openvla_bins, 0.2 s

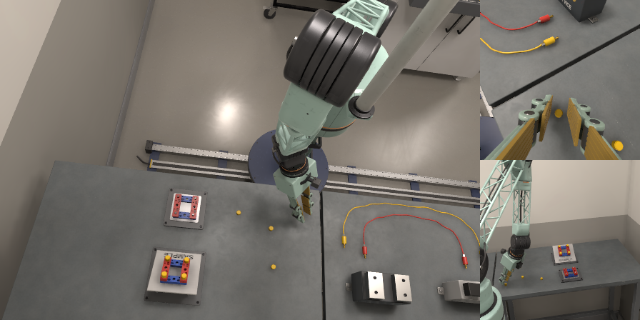R 227 188 1251, 24 69 68, -69 61 -37, 30. Base. Camera 1226, 12 -42 -90

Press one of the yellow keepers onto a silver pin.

128 131 135 128 128 128 44 128 128 128
